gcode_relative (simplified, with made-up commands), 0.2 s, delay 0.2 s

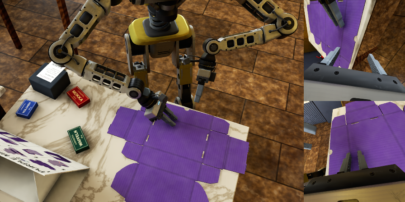R 431 -66 18, 39 64 -67, 86 -52 0, 20. L 360 58 50, 53 -32 -79, -67 41 -62, 85. Base. Camera 1032 -309 987, -59 15 -80, 23 97 2

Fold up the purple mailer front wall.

T1 G91 G1 X9.8 Y-7.1 Z7.1 A-3.0 B2.1 C-0.2 S20.3
